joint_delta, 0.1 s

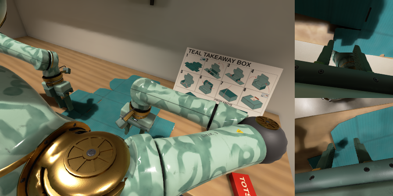R joints 93 54 -92 136 113 -95 111, 346 -163 61, -1 15 -99, 0 99 15, 45. L joints 108 54 -108 136 112 -84 105, 350 173 62, 0 -14 -99, 0 -99 14, 45. Torso joints 303. Base. Camera 2 -337 523, 75 28 -60, 40 -91 6

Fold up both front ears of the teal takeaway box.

R445553508498448546427499 L453554497494454535434500 B500500500
